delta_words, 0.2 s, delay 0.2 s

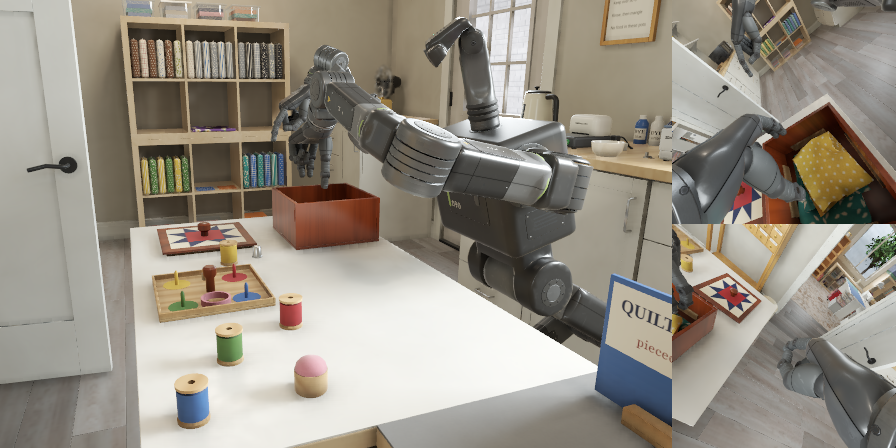R -106 135 1416, 0 100 0, -93 0 -36, 0, tips 33 78 94, 29 110 121, 6 40 64, -10 37 59, -22 38 55. L -45 197 1154, -3 100 7, 43 8 -90, 86, tips 15 3 125, 23 -96 126, 6 -100 125, -10 -41 66, -21 -39 60. Base. Camera 328, 0 25 97, 100 0 0

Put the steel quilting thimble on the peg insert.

R near 1 tipaway 0t500500501i500500500m500500500r500500500l500500500 L left 47 down 6 near 70 tipnear 1 ccw 17 tipright 1 close 35t500481500i501519500m500520500r500500500l500500500 B500500500
